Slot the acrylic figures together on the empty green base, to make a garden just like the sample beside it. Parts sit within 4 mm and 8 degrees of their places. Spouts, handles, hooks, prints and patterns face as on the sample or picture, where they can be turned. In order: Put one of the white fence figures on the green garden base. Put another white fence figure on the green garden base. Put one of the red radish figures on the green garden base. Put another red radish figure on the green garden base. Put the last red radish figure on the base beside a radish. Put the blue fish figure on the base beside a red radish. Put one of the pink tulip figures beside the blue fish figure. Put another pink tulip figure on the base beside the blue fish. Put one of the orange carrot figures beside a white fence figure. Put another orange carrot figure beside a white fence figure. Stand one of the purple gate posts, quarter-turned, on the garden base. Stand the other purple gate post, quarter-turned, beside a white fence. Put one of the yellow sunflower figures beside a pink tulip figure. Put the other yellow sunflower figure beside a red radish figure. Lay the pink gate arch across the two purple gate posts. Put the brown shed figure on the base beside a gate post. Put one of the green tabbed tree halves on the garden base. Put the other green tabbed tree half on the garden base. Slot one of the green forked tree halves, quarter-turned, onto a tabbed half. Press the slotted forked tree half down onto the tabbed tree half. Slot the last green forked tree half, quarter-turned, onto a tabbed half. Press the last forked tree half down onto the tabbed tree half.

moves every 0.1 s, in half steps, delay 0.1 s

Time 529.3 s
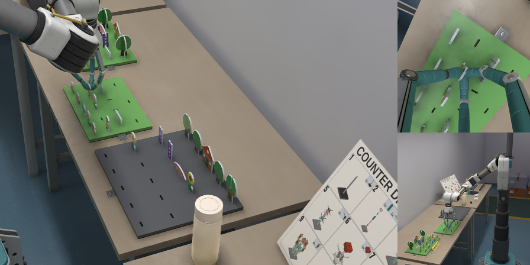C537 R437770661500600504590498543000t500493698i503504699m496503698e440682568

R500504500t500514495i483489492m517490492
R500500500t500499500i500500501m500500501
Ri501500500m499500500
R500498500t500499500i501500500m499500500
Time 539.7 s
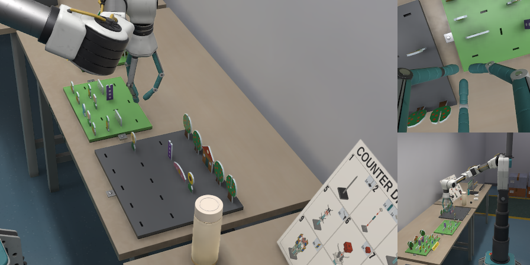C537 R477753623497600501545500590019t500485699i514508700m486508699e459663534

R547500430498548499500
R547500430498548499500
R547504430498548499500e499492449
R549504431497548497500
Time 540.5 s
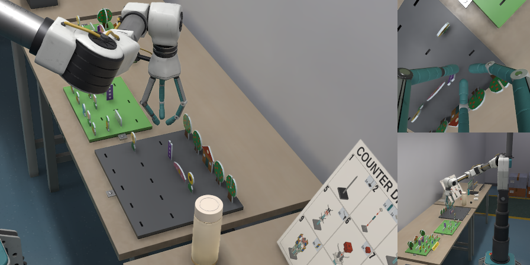C537 R494756600499600500585501553019t500485699i514508700m486508699e458662518

R532546454500532497500
R520562470500520497500
R507562485
R501550496
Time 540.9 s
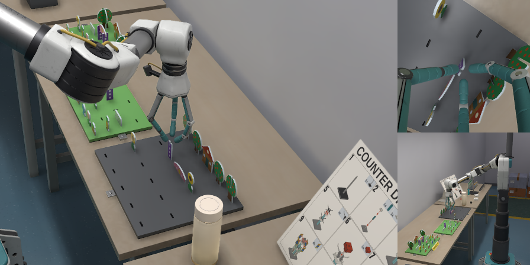C537 R498765593500600500592500540019t500485699i514508700m486508699e456665516

R497530497
R497512500
hold
hold
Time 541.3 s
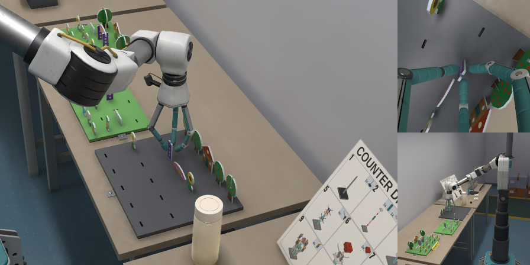C537 R499769593500600500592500540019t500485699i514508700m486508699e455667517

hold
R497498500t500504500i495497500m504498500
R497500500
Rt500504500i495497500m504498500
R496500502t500504500i495497500m504498500
Rt500504500i495497500m504498500
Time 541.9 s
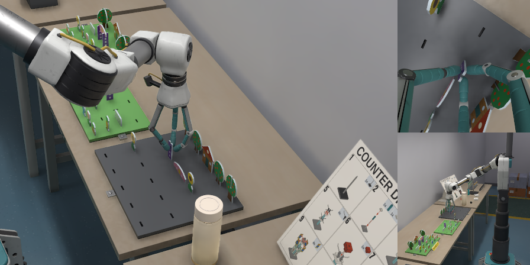C537 R499769593500600500592500540008t500489699i508505700m491506699e455667517

R497496500t500499500i499499499m504497500
R497482500t500499500i500500499m504497500
R496466502500498500500m505497500e508482494
R491448511500490500500t500507498i492495497m507496497
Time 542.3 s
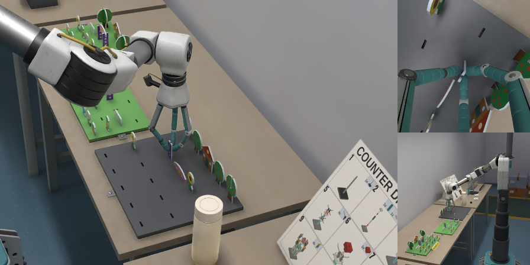C537 R498769593500600500592500540005t500489700i507504699m494504700e455667517

R482440521500478500500t500518493i479488490m519489490
R470444535500466500500t500527488i468481482m530482481
R461456546500460500500t500527487i466480480m533480479
R456466554500456500500m532481480
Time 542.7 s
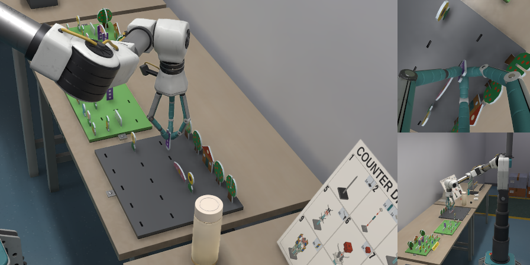C537 R496761596500600500587500549000t500492698i504503698m497503699e457663516

R455474556500454500500
R453480557500452500500
R450484558500452500500t500525489
R450486558500452500500e508494536
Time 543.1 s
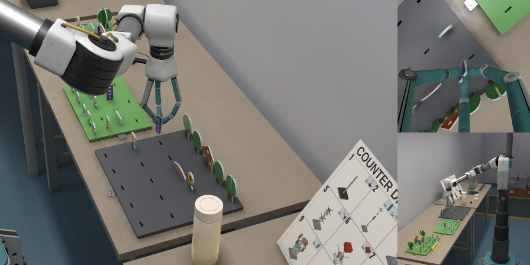C537 R489756605500600501572499569000t500493698i504503698m497503699e458663520

R449488559500452500500
R452490559500452500500
R451492560502452501500
R452494559502454501500
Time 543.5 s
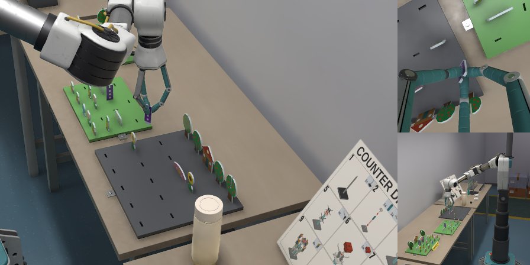C537 R481754615500600501547499588000t500493698i504503698m497503699e459662529

R451494560500454500500
R452496559501454498500
R451496560501452498500
R452500559501452498500
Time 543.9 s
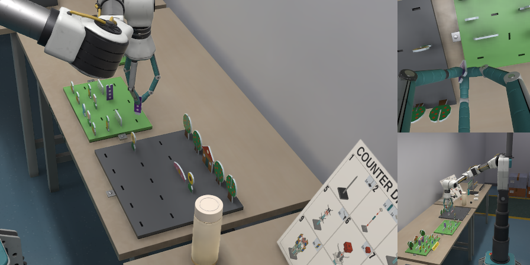C537 R473754625500600501522499597000t500493698i504503698m497503699e459663537

R452502559500452500500e498498551
R452506559500452500500e497498553
R452510559502454501500e494500553
R452516556503454500500
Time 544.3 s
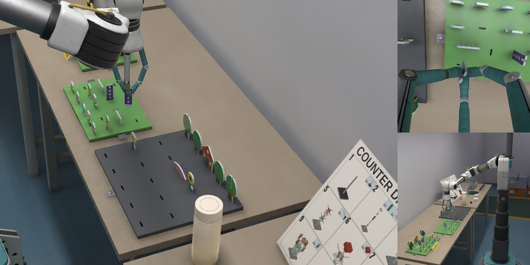C537 R466755635499600501495499600000t500493698i504503698m497503699e459663546

R454522553501454498500
R460534547501454498500
R465544541501458498500
R478546526500470500500
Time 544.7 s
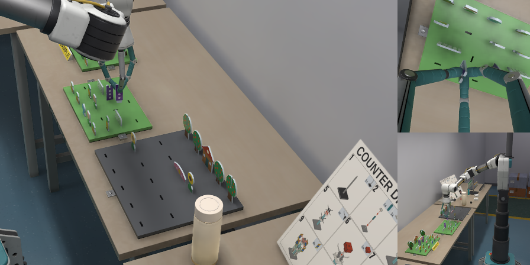C537 R459758643499600502472498596000t500493698i504503698m497503699e457664552

R487540515
R493524508
R496512502
R497502500
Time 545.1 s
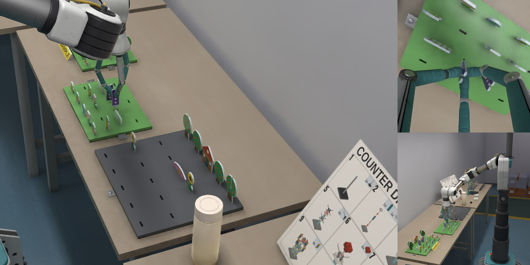C537 R457766646499600502460498592000t500493698i504503698m497503699e454667557

hold
hold
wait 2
R497500500504502498500
R497502500507502498500
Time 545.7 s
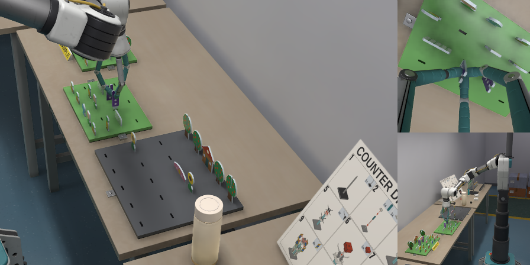C537 R457766646499600502460498592000t500493698i504503698m497503699e454667557

R498504499
R498506499504500498500
R500508500
R497512500
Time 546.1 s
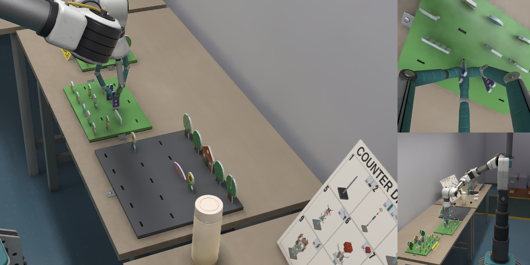C537 R457767646500600505460495592000t500493698i504503698m497503699e454668555

R497512500
R497514500
R497514500
R497514500
